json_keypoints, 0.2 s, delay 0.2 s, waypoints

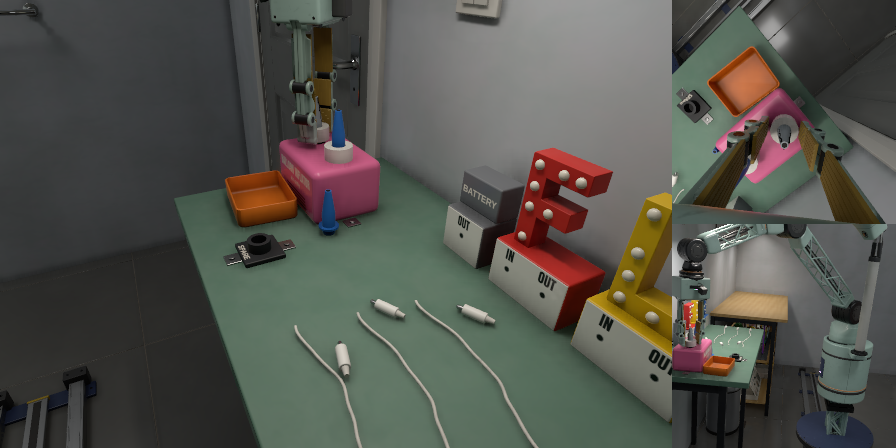R 753 617 128, 0 0 -100, 75 67 0, 54. Camera 469 -69 369, 36 78 -51, 90 -43 -1
{"arm": {"points": [752.9, 617.4, 247.8, 725.6, 592.5, 127.7, 780.9, 642.0, 127.8]}}

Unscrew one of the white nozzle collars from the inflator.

{"arm": {"points": [753.2, 617.8, 247.8, 719.0, 603.8, 127.7, 788.0, 631.4, 127.9]}}
